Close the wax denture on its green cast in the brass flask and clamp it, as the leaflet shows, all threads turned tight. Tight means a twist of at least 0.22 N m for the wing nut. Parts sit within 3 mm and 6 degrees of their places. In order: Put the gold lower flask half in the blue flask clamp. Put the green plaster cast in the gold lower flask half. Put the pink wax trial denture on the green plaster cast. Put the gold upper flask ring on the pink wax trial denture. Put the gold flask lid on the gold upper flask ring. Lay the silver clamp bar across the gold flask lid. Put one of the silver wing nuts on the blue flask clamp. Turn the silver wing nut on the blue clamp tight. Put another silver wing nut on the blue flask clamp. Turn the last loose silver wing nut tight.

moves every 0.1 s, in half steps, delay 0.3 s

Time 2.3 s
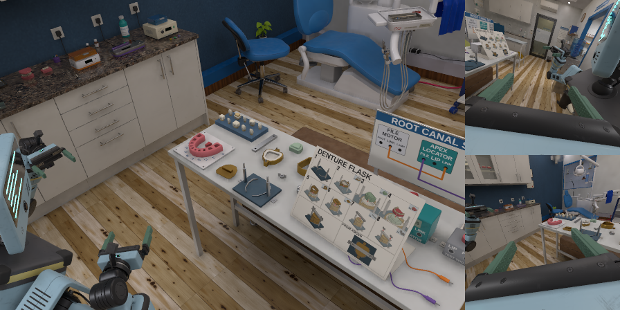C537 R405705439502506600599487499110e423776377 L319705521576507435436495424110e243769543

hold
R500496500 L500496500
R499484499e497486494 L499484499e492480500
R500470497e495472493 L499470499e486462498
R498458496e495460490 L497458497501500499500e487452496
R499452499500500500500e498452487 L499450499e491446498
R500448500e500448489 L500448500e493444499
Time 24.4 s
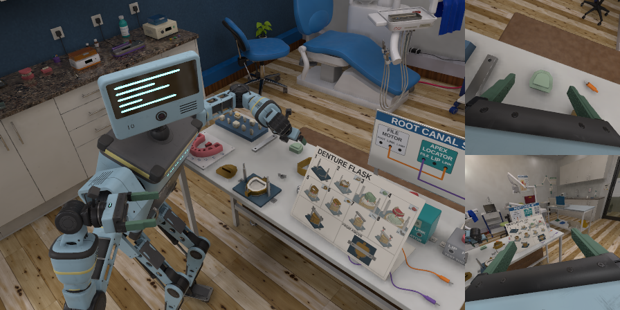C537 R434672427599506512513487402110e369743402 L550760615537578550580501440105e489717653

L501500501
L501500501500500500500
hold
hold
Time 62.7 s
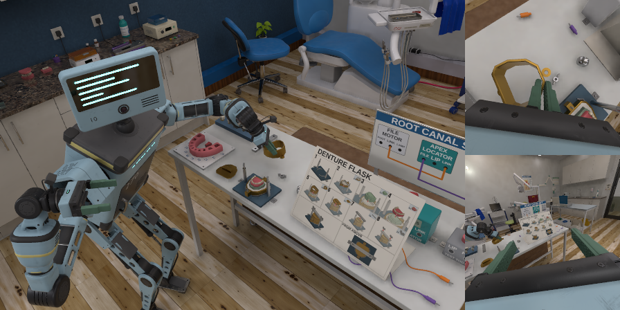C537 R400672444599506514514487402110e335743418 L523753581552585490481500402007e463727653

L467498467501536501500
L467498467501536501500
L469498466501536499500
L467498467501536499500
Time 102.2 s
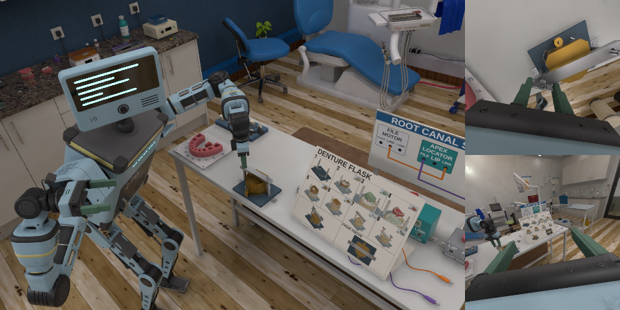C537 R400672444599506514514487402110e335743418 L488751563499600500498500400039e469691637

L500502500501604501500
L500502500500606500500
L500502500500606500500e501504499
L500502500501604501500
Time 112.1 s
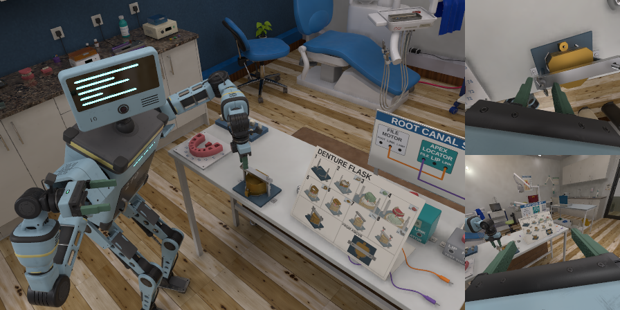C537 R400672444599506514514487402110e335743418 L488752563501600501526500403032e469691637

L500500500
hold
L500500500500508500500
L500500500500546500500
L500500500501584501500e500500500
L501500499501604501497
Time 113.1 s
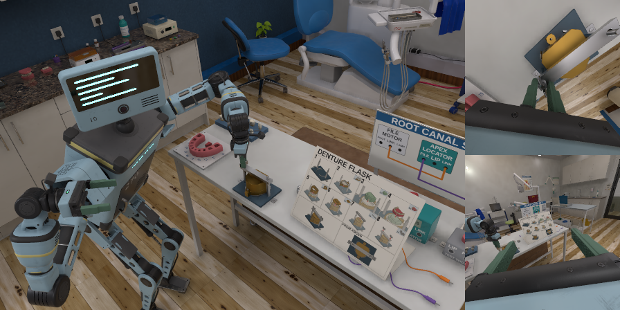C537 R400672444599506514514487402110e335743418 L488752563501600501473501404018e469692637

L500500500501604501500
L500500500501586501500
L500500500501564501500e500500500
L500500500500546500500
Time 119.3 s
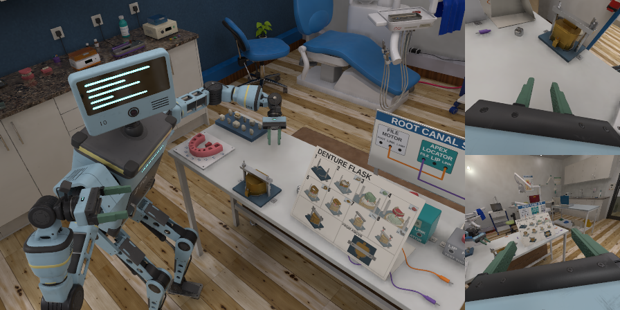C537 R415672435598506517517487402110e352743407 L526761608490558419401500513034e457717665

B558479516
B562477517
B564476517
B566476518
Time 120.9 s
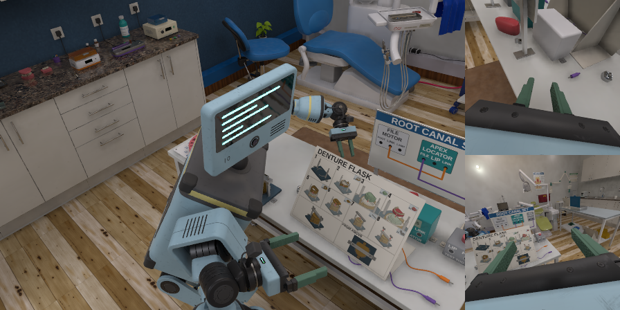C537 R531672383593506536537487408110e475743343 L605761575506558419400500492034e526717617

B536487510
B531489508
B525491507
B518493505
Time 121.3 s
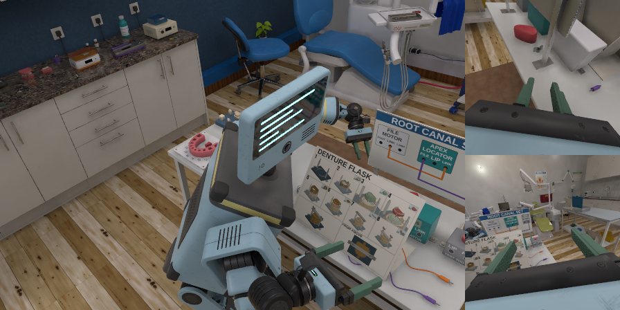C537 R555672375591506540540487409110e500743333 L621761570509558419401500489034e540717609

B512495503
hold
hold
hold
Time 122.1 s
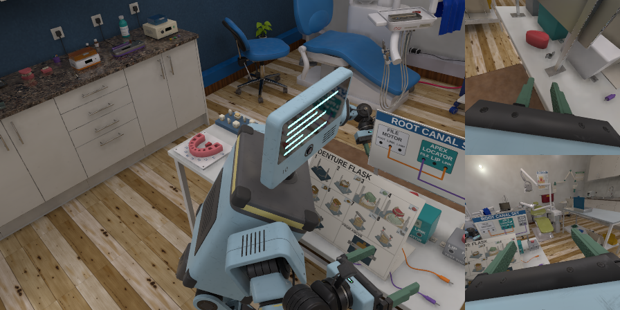C537 R569672371591506542542487410110e515743328 L630761568511558419401500486034e549717605

L521524433496514499500
L520522434496516499500
L517522434497518500500
L511520437499520501500
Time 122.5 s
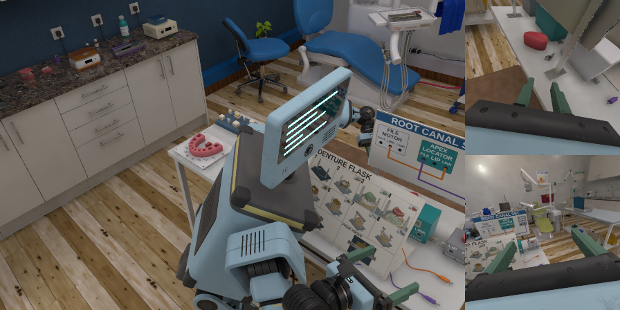C537 R569672371591506542542487410110e515743328 L632763562508557418400500490034e552718603

L506516443500524500500
L501514449499526499500
L499512453500526500500
L498512455500526500500
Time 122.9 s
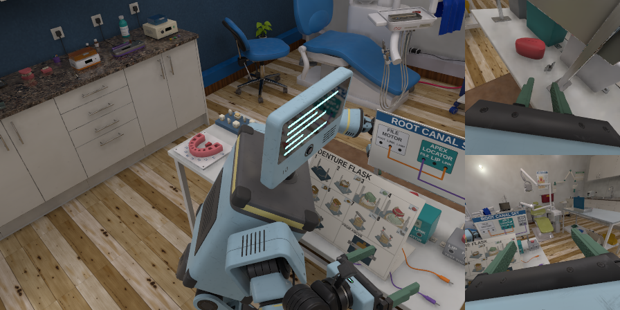C537 R569672371591506542542487410110e515743328 L636768548497555416400500504034e562722596

L497508462500522500500e534500466
L499506472500516500500
L501504484500510500500
L500504492
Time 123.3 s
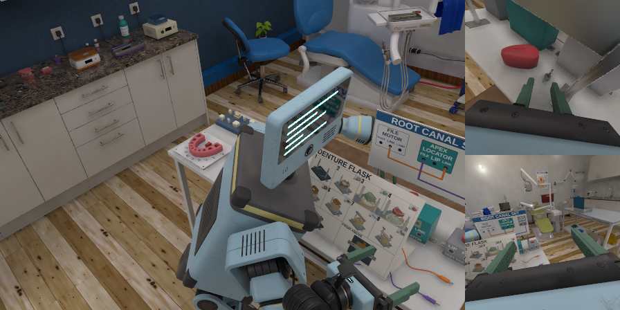C537 R569672371591506542542487410110e515743328 L636771537480554418403500523034e572725587

hold
hold
hold
L494502497500506500500
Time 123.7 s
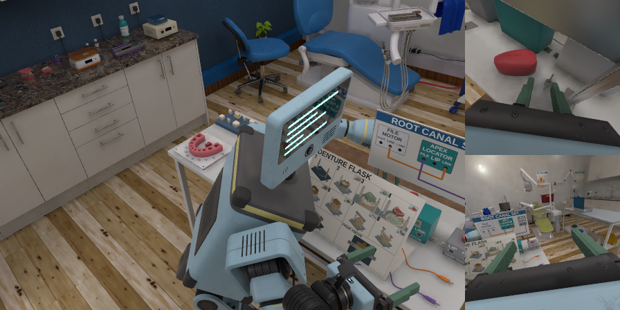C537 R569672371591506542542487410110e515743328 L636772533474554420405500531034e575725583

L488502492500512500500
L487504491500512500500
L487504491500512500500
L486506492500512500500
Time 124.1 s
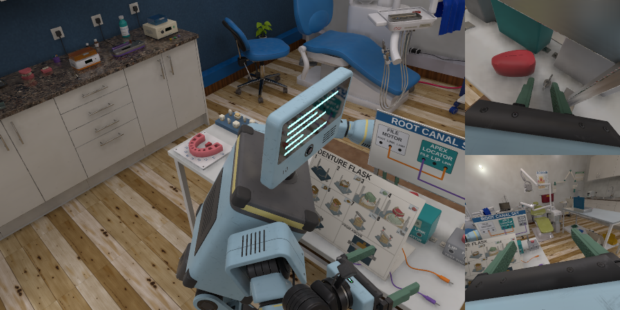C537 R569672371591506542542487410110e515743328 L635772533471554421406500534034e576725583

L487506491500512500500
L488508489500510500500
L491510489500508500500
L494510492500506500500
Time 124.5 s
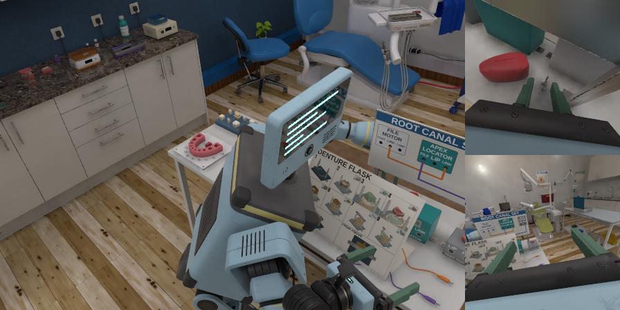C537 R569672371591506542542487410110e515743328 L632773531464554424409500542034e577726581

L496506496
L499504499
hold
hold
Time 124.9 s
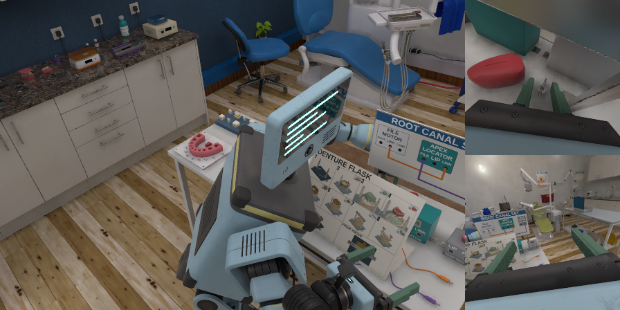C537 R569672371591506542542487410110e515743328 L630775529460554426412500548034e578727580

hold
L499500499500502500494
hold
L500500500500500500494
hold
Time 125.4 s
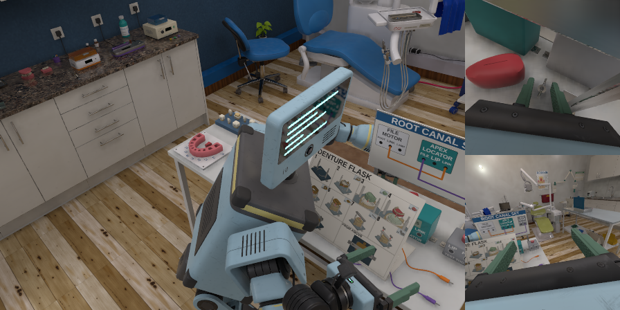C537 R569672371591506542542487410110e515743328 L630775529460554426412500548033e578727580

L500500500500500500494
hold
L500500500500500500494
hold
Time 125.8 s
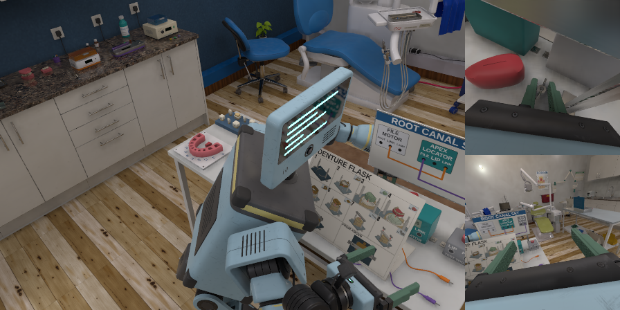C537 R569672371591506542542487410110e515743328 L630775529460554426412500548017e578727579

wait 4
L512488511501492501500
L521476522501482501500
L524476527501478499500
L520482529500476497500
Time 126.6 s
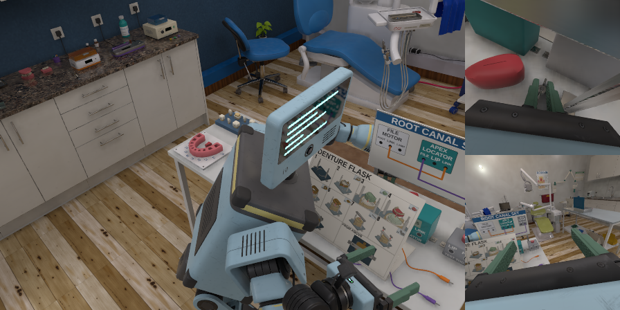C537 R569672371591506542542487410110e515743328 L630775529460554426412500548016e578727579

L515484530499476499500
L510486534500478500500
L506488535500478500500
L503488538500476500500
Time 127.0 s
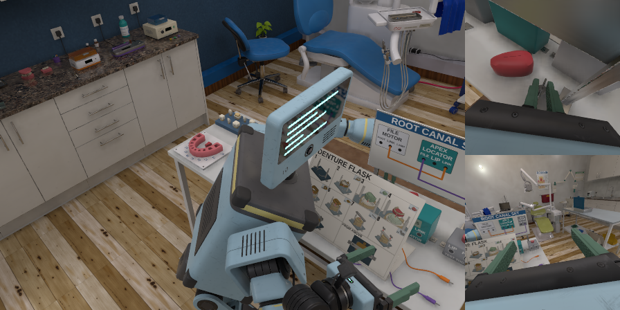C537 R569672371591506542542487410110e515743328 L635771535473555421405500532016e575725584

L502488540500476500500
L500486541500478500500
L495484544500478500500
L489482550500478500500
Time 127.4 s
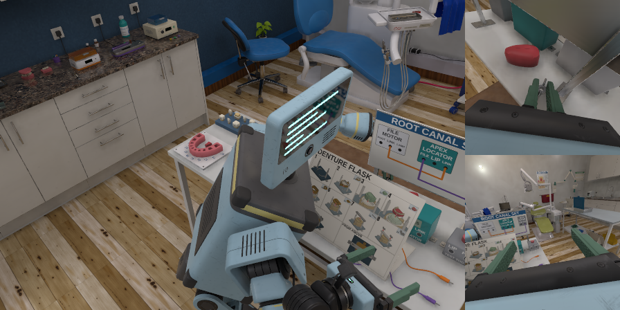C537 R569672371591506542542487410110e515743328 L636768543488555418401500515016e568723591

L480480552499482499500e451480536
L474476549497486500500
L472476548500488500500
L469476545500488500500
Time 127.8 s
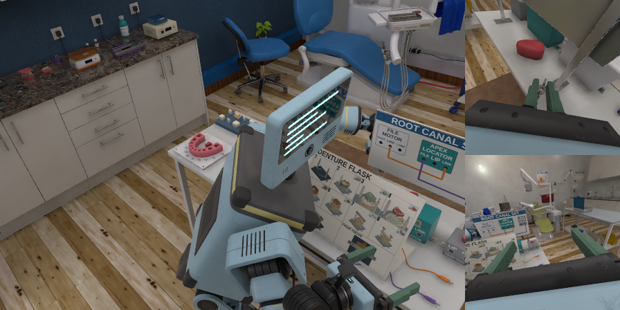C537 R569672371591506542542487410110e516743328 L634764553501555417400500498016e559721598

L469478542500490500500
L472480539500492500500
L483486525499494501500
L493494510
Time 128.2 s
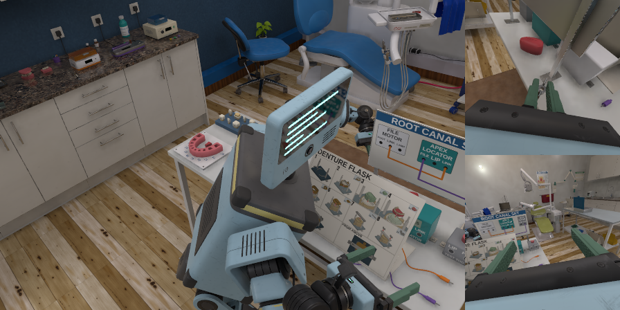C537 R569672371591506542542487410110e515743328 L628759563510555417401500489016e548717605

L499500501
hold
L499500501
hold
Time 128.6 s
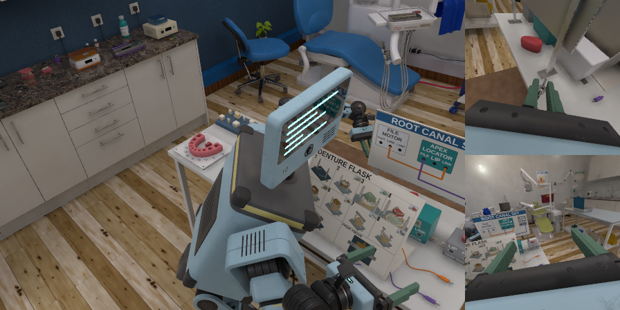C537 R569672371591506542542487410110e515743328 L625756567512554417401500485016e542715608

hold
hold
B498501500
B493504499
B485509498
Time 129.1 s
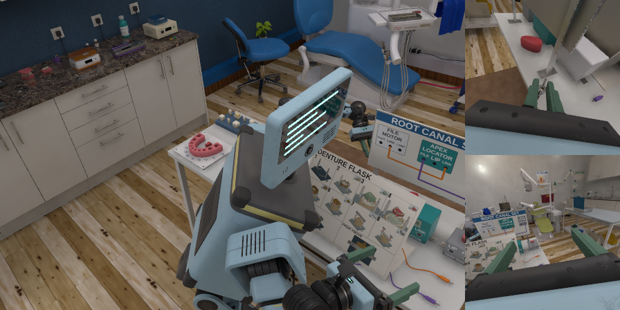C537 R569672371591506542542487410110e515743328 L625756568512554417401500485016e542715608

B477514497
B470518497
B463521496
B458525495
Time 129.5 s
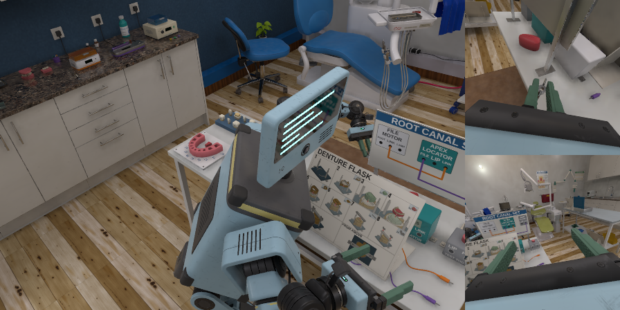C537 R565672373591506542542487410110e512743330 L621757569512555417401499486016e540715610

L499498501501500499500 B453528495
L499500501501500499504 B448530494
L499500501 B445532494
B442534493
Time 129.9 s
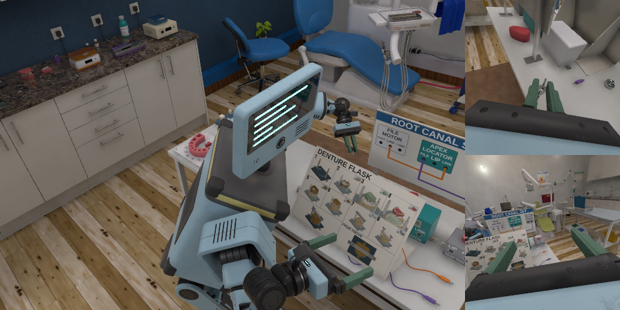C537 R548672384591506541541487410110e496743340 L606756579511555417401500487016e527715619

B441535493
B441535493
B442535493
B443534493
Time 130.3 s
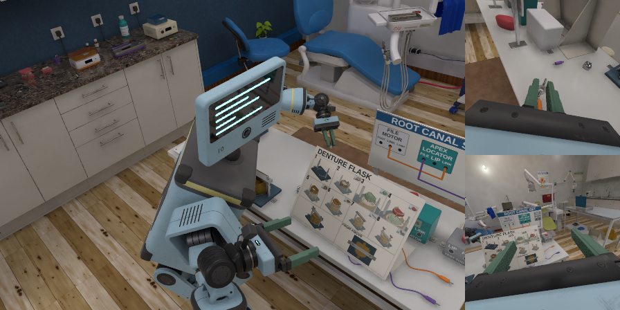C537 R522672399592506539539487409110e471743356 L585756593509555417401500489015e507715634

B445532494
B448530495
B453528495
B459525495
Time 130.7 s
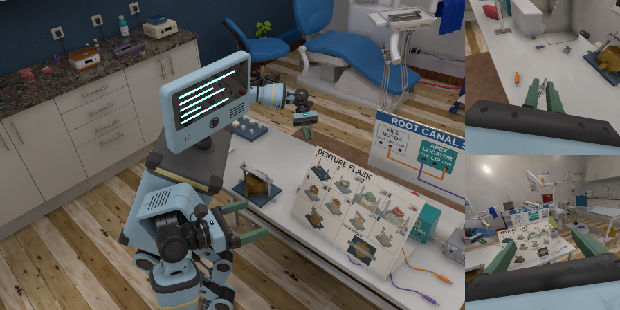C537 R496672416593506537537487408110e444743373 L563756608508555417400500491015e486715651

B465521496
B472516497
B479512497
B486508498
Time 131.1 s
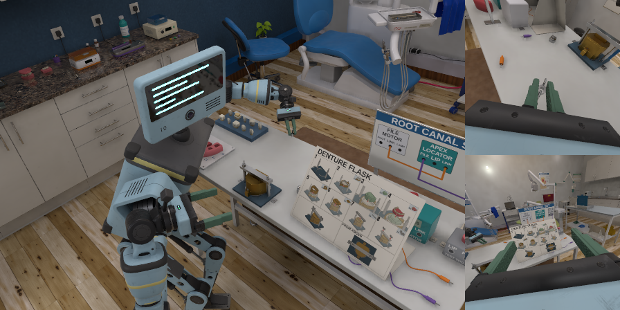C537 R476671429593506535536487408110e422743388 L546756621506555417400500493015e468715665

B494504499
hold
hold
hold
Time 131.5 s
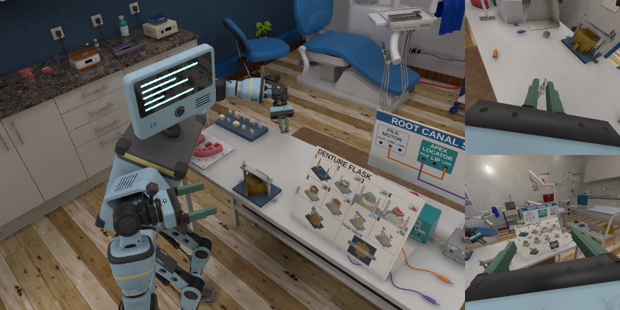C537 R468671434594506535535487407110e412743395 L539756625506555417400500493016e461715672

hold
hold
hold
hold
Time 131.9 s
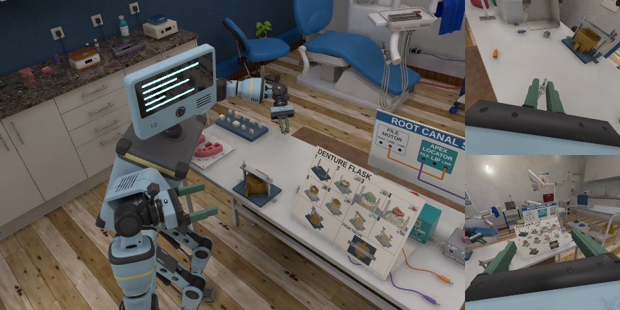C537 R469672434594506535535487407110e412743395 L540756625506555417400500493016e461715672

L497472486
L490446469500502500500
L481448444500504500500
L474466419500506500500
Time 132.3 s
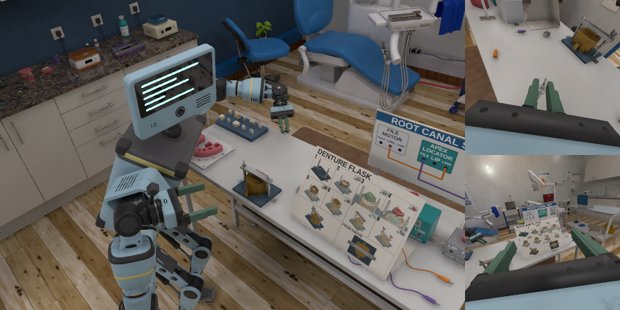C537 R469672434594506535535487407110e412743395 L540756625506555417400500493016e461715672

L471480408499508501500
L469490406499508501500
L469496404500508500500
L469498404500508500500
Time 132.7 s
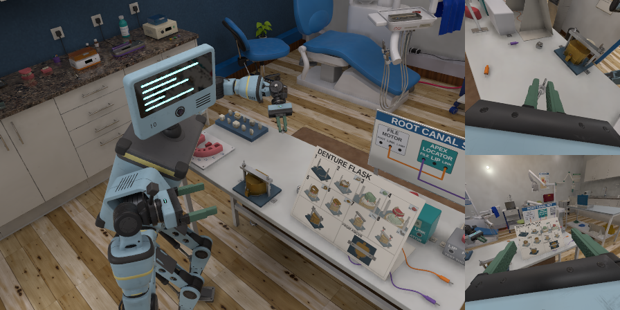C537 R469672434594506535535487407110e412743395 L535746611503555417400500497016e459713673

L469500404500506500500e524498489
L468500405499506501500
L468498405499508501500
L470500405500508500500
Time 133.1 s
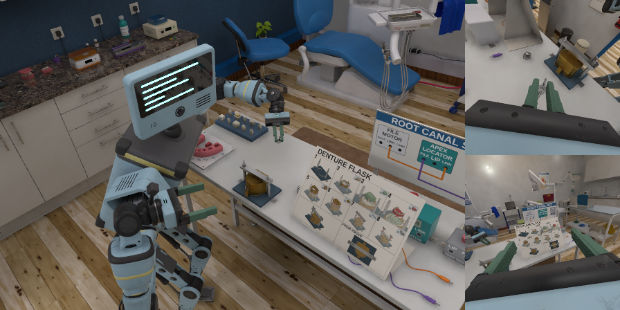C537 R469672434594506535535487407110e412743395 L528745590498555417400500503016e461714672

L470500405500506500500
L468500405499506499500
L469500409499506499500e545496468
L472500415500506500500
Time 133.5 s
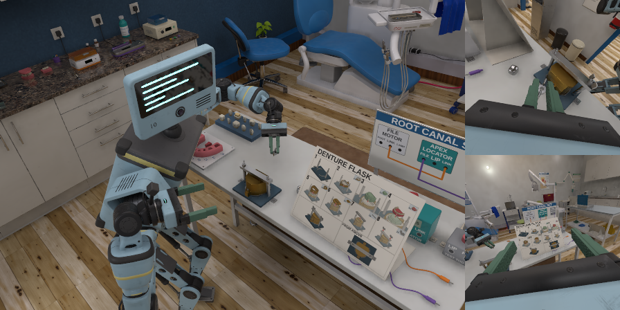C537 R469672434594506535535487407110e412743395 L521745569493555417400499508015e468714668

L477498430500506500500
L482500446
L489500468500502500500
L494498483
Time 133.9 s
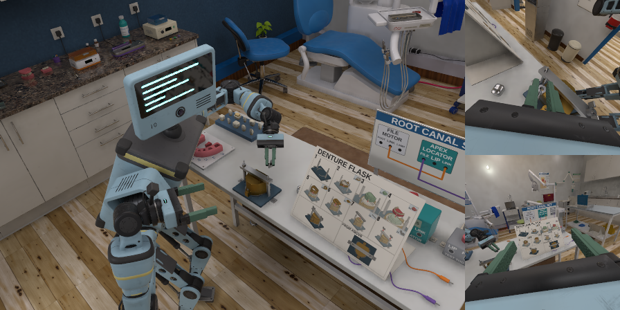C537 R469672434594506535535487407110e412743395 L514745550489555417401499513015e478714661

L498498493
L498500496
hold
hold
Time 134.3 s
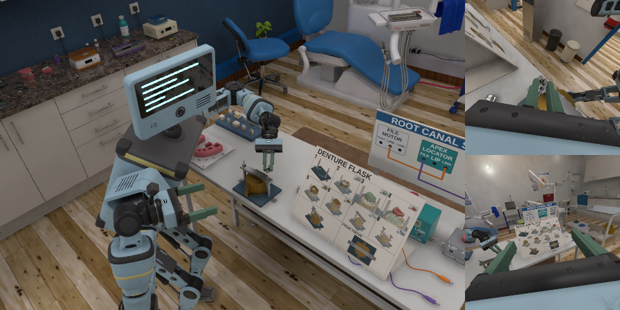C537 R469672434594506535535487407110e412743395 L512745543488555417401499514015e483714657

hold
L496498483499502501500
L494494468
L494496465
L495498473
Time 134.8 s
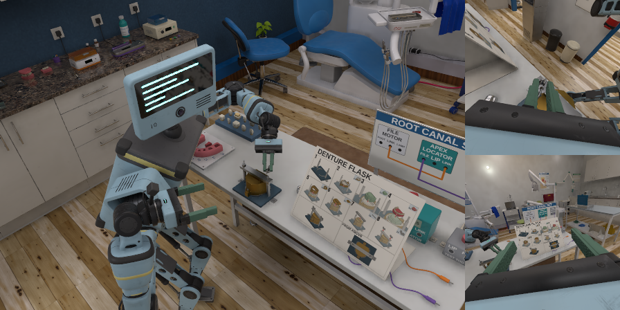C537 R469672434594506535535487407110e412743395 L512745543487555417401499514015e483714657

L496500483
L498500490
hold
hold
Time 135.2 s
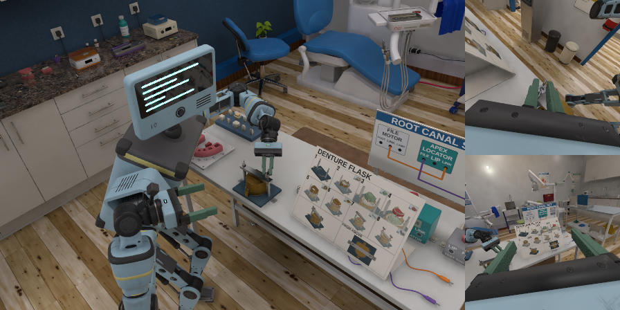C537 R469672434594506535535487407110e412743395 L510745536486554417401499515015e487714652

hold
L500502500
L500506500
L500510500501500499500
L500512503
L499512501
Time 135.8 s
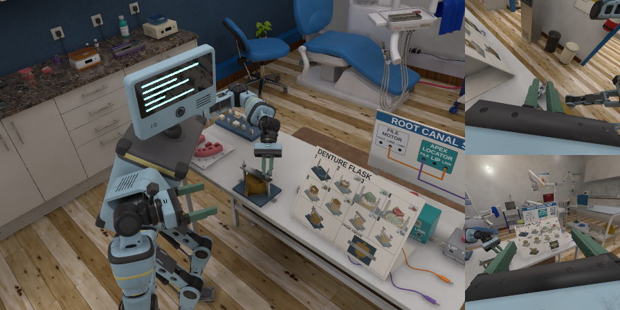C537 R469672434594506535535487407110e412743395 L510745535486554417401499515015e488714652

L500500500500500500500
L500500500501500501500
hold
hold
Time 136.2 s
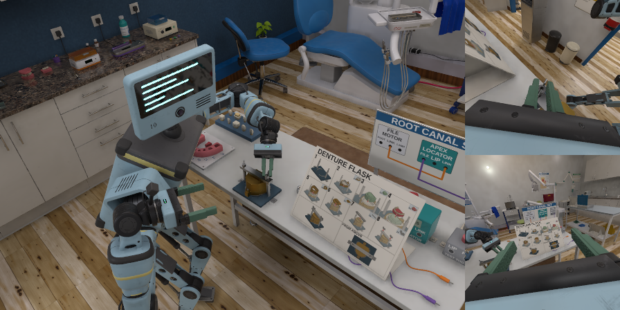C537 R468672434594506535535487407110e412743395 L510746535487554417401500515015e488715652

hold
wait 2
L500500503493500502500
L502498507483500504500
L503498506485498502500
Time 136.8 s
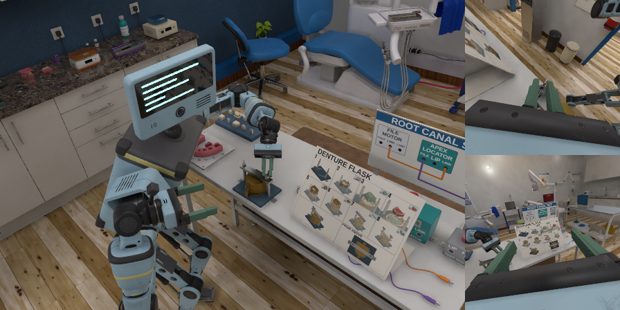C537 R469672434594506535535487407110e412743395 L510746535487555417401499515015e488715652

L503498503
L500500500
L499502499
L499506499
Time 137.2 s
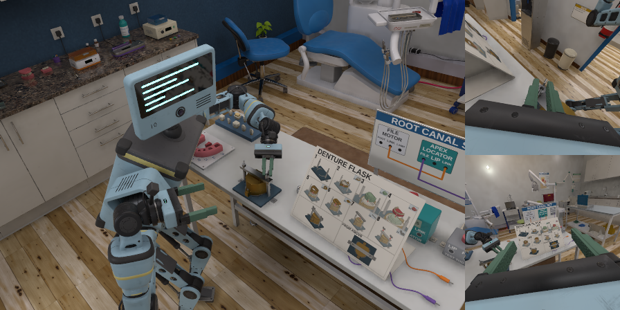C537 R469672434594506535535487407110e412743395 L511745536487547413401499514015e486718654

L500508500499502501500
L500510500
L500510500500500500500
L499510499
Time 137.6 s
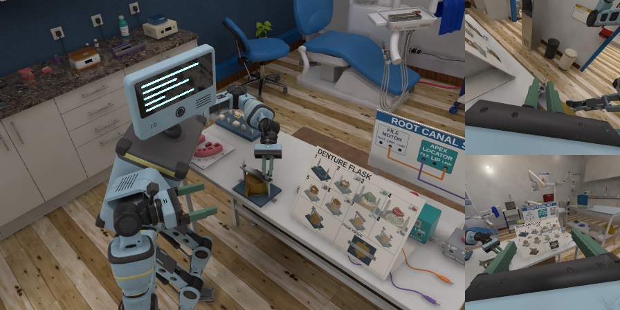C537 R469672434594506535535487407110e412743395 L511746536487547413401499514015e486718654

L500508500
L499508499
L499512499
L500500500
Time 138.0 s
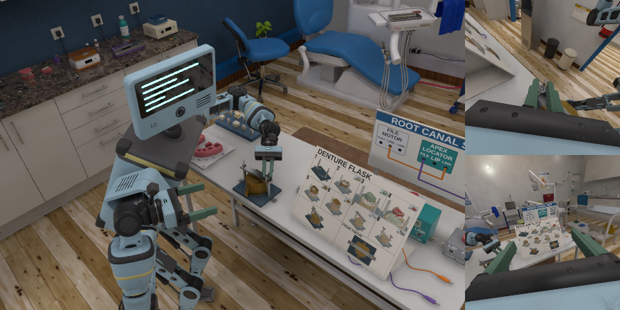C537 R469672434594506535535487407110e412743395 L511748536486547413401499515015e486720654

hold
hold
hold
hold
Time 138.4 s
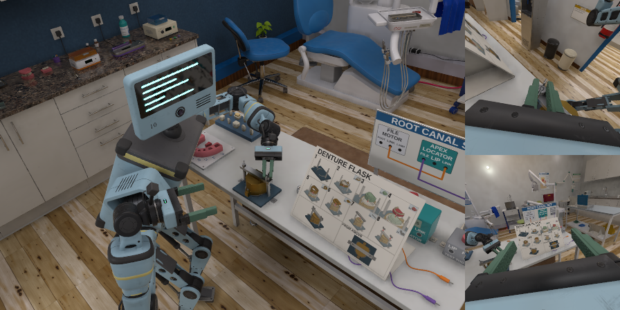C537 R469672434594506535535487407110e412743395 L511748536486546413401499515015e485720654

hold
L499500499500500500540
L499500499500500500540
L500500500500500500535
L500500500
hold
